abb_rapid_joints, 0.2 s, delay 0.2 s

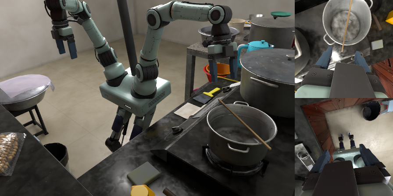R joints -50 18 -4 69 -18 102 42, 297 4 308, 0 0 -100, 0 -100 0, 94. L joints 67 -7 -22 75 15 74 -32, 24 647 274, 18 29 -94, 85 -52 0, 70. Torso joints 303. Camera 773 977 669, -61 -60 -52, -68 73 -4
T_ROB_R: MoveAbsJ [-49.5,18.4,-3.7,68.6,-18.3,101.9,42.3], vmax, fine, tool0;
T_ROB_R: g_MoveTo 94.0;
T_ROB_L: MoveAbsJ [66.6,-6.7,-21.7,74.8,14.8,74.1,-31.8], vmax, fine, tool0;
T_ROB_L: g_MoveTo 70.2;
Set_torso [303.1];

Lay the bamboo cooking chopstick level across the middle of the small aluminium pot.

Stop;
